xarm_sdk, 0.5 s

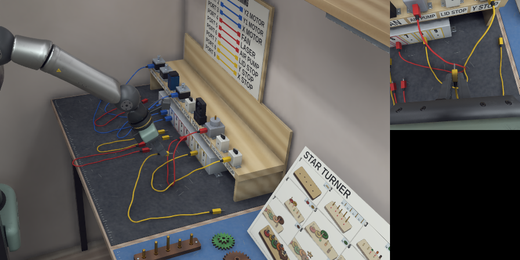R -43 -554 131, -1 -47 -88, -100 1 0, 11. Camera -1267 -195 1025, 79 -30 -54, -33 -94 4
arm.set_servo_cartesian([-42.8, -553.9, 131.0, 179.8, -28.0, -90.6])
arm.set_gripper_position(82)

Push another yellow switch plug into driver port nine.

arm.set_servo_cartesian([-1.3, -573.4, 121.0, 179.6, -29.5, -88.3])
arm.set_gripper_position(0)
